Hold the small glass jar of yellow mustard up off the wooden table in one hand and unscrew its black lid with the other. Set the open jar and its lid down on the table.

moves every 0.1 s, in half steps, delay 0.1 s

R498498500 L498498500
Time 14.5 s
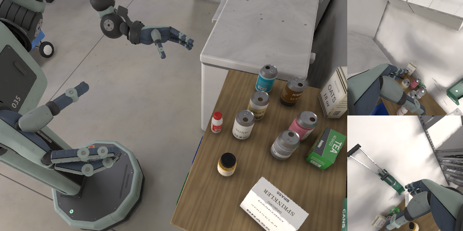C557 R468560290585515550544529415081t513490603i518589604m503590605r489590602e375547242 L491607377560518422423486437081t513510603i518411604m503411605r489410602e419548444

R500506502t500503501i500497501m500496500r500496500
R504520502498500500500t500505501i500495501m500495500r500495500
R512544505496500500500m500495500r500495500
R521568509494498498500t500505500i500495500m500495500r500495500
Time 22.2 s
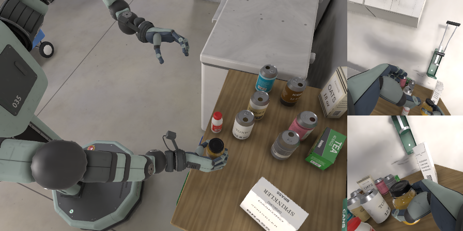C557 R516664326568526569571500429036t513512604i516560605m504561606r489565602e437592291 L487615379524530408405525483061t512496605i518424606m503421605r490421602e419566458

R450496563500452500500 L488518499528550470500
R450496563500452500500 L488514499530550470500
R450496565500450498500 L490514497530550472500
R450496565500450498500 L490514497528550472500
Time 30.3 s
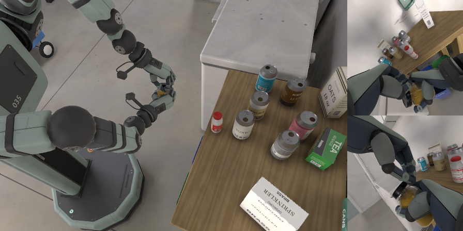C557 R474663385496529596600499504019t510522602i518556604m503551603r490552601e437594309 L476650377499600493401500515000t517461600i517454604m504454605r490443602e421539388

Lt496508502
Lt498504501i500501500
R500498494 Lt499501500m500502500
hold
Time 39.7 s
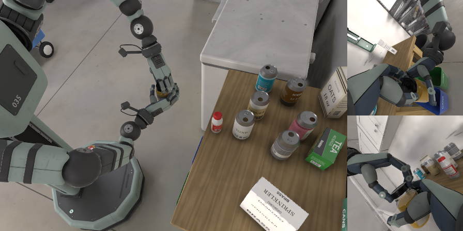C557 R475660384514497599599491486071t512498604i518581605m503581605r489582602e430624299 L474651381499600500455500589037t513487604i518438605m503437605r490443602e430544411

R497502484471482508500 L496496500500570500500
R497502486473482508500 L496496500498566500500
R497502488478484507500 L496496500498556500500
R497502490482488507500 L496496500500546500500
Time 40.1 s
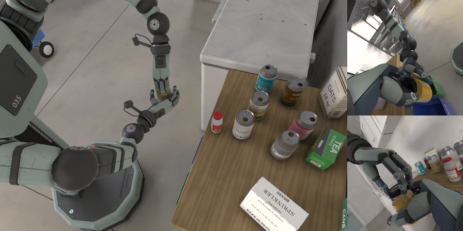C557 R474661381500517599600496501071t512498604i518581605m503581605r489582602e435609293 L474651381499600500505500600037t513487604i518438605m503437605r490443602e435551413

R496500492486492505500 L496496500500534500500
R496498494492494502500 L496496500500520500500
L496498500500510500500
hold
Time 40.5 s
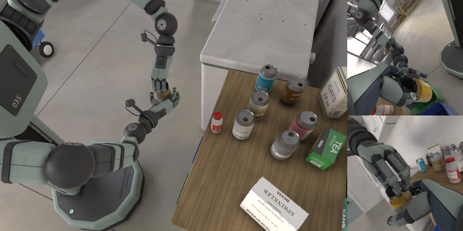C557 R474662380494525597600500507071t512498604i518581605m503581605r489582602e436602292 L473651381499600500526501597037t513487604i518438605m503437605r490443602e437554412

R498498500500500500500
L498496498
Rt500503500i500498500m500498500r500498500
R498498500t500506500i500495500m500495500r500494500
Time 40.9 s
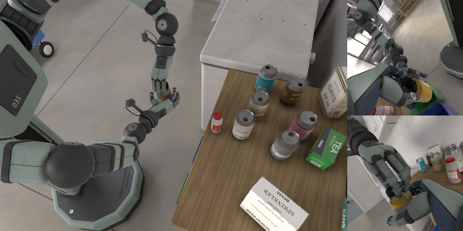C557 R474662380493526596600500507071t512498604i518581605m503581605r489582602e436601292 L474651381499600500527501596037t513487604i518438605m503437605r490443602e437555412

R498498502t500506500i500495500m500495500
R496498502t500506500i500495500m500495500r500494500
Rt500506500i500495500m500495500r500495500
Rt500506500i500495500m500495500r500495500
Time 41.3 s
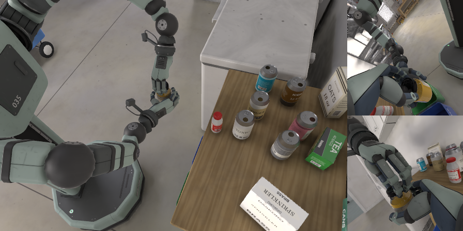C557 R474662380493525596600500507059t513504604i518576605m503576605r489576602e436601293 L474651381499600500527501596037t513487604i518438605m503437605r490443602e437555412

Rt500505500i500495500m500495500r500495500
Rt500505500i500495500m500495500r500495500
Rt500501500i500499500m501500500r500495500
Rt501514499i500493500m500497500r500499500
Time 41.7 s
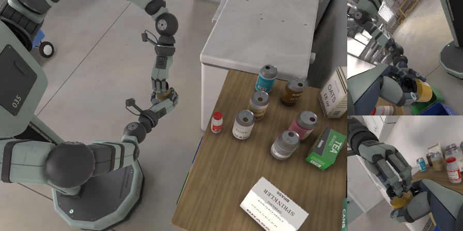C557 R474662380493525596600500507049t513509604i518570605m503570605r489570602e436601293 L473651381499600500527501596037t513487604i518438605m503437605r490443602e437555412

Rt502527495i499486499m500494499r500497500
Rt502535490i499481497m500490498r500495500
Rt502534491
Rt502534490i500479496m500488498
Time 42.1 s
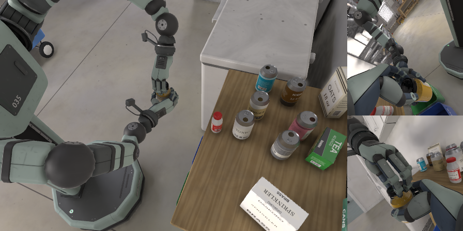C557 R474662380493525596600500507046t513512604i517570605m503570605r489570602e436601293 L474651381499600500527501596037t512487604i518438605m503437605r490443602e437555412

hold
hold
R498498498500502500500m501489498 L496496498502486500500
R496498498500506500500 L498496498502472500500
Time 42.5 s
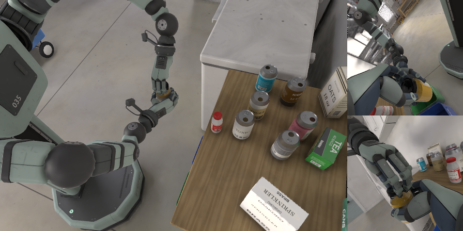C557 R474662380493526596600500507046t513511605i518569605m503569605r489569602e436601293 L474651381499600500526500597037t512487604i518439605m503437605r490443602e437555412

R496498500500512500500 L498496498502456500500
R496498500500516500500 L498496498502440498500
R494498500500516500500 L498494498502432498500
R494498498500518500500 L498494496502428498500
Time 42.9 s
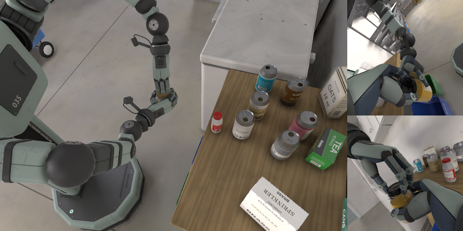C557 R474662381502526596600500498046t513511605i518569605m503569605r489569602e436602293 L474651381498600501489499599037t512487604i518439605m503437605r490443602e434550412

R496498498500518500500 L498496496502426500500
R496498500502518498500 L500496498502426500500t503467490i498519495r501507497
R496498500502518498500 L500496498502428498500
R496498498500518500500 L500496498502428498500
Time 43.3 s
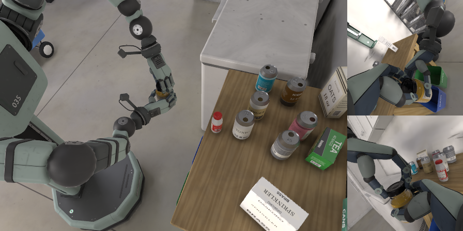C557 R474662381515526595599500484046t513511605i518569605m504569605r489569602e436603294 L474651380497600501438498579037t512487604i518438605m503437605r490443601e429543410

R496496498500518500500 L500496498502426498500
R496498500500518500500 L500496498504426498500
R496498500500518500500 L500496500504426500500
R496498498502520500500 L502496500502426500500e479500421
